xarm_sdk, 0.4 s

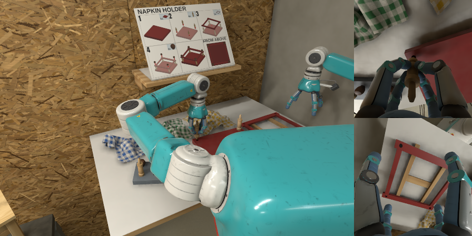R 537 -268 159, 0 1 -100, -1 100 1, 126, tips 0 -73 123, 72 0 123, 0 72 123, -72 0 123. L 492 207 93, -1 2 -100, 70 -72 -2, 14, tips 0 13 122, 13 0 122, 0 -15 122, -14 0 122. Base. Camera -308 307 603, 87 -2 -49, -4 -100 -4
right.set_servo_cartesian([537.1, -268.4, 159.5, 179.7, -0.3, -179.6])
right.set_gripper_position(850)
right.move_thumb(0.0, -72.6, 123.2)
right.move_index(72.4, 0.0, 123.3)
right.move_middle(0.0, 72.4, 123.3)
right.move_ring(-72.4, 0.0, 123.3)
left.set_servo_cartesian([492.0, 207.3, 92.8, -179.1, -0.4, 44.0])
left.set_gripper_position(93)
left.move_thumb(0.0, 12.6, 121.6)
left.move_index(13.4, 0.0, 122.2)
left.move_middle(0.0, -14.6, 122.3)
left.move_ring(-13.9, 0.0, 122.0)
base.move(0.0, 0.0, 0.0)

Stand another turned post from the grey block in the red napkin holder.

right.set_servo_cartesian([536.9, -268.4, 159.6, 179.7, -0.3, -179.6])
right.move_thumb(0.0, -72.5, 123.2)
left.set_servo_cartesian([492.0, 206.6, 87.9, -179.1, -0.4, 44.1])
left.set_gripper_position(0)
left.move_thumb(0.0, -20.4, 92.6)
left.move_index(-29.6, 0.0, 72.3)
left.move_middle(-1.0, 29.4, 71.4)
left.move_ring(29.0, 0.0, 73.1)
base.move(-0.1, 0.0, 0.0)
